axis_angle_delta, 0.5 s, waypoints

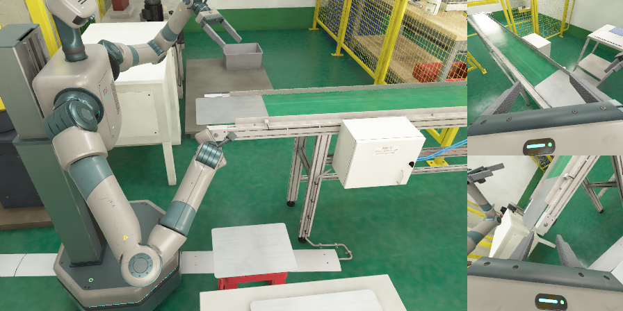R 470 -66 854, 10 90 -43, 43 -43 -79, 58. L 579 408 1052, 61 -56 -55, -60 -79 14, 128. Camera 436 -1068 1569, 8 78 -61, 99 -10 0

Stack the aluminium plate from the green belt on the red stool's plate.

right position: -5.5 10.8 -3.6; rotation: 0.70 0.62 -0.36 20.4; gripper: 5.0
left position: 0.0 0.0 0.0; rotation: -0.11 -0.97 -0.23 0.1
